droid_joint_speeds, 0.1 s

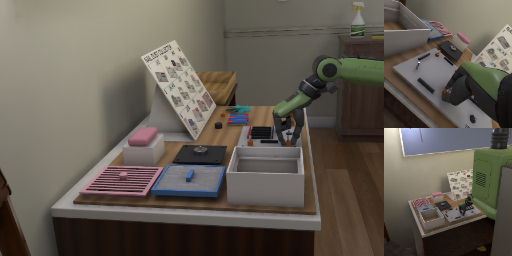R joints -5 -1 104 -62 -2, 461 -146 819, 0 0 -100, 100 3 0, 4, tips 16 33 125, 16 59 126, 7 45 63, -11 43 56. Torso joints 797. Base. Camera 630 1047 1238, 8 -95 -30, -100 -6 -6

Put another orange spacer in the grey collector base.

[0.00, 0.00, 0.03, -0.04, 0.00, 0.94, -0.001, -0.016, 0.001, -0.009, 0.013, 0.000, 0.000, 0.000, 0.000, 0.000, 0.000, 0.000, 0.000, 0.000, 0.000, 0.00]
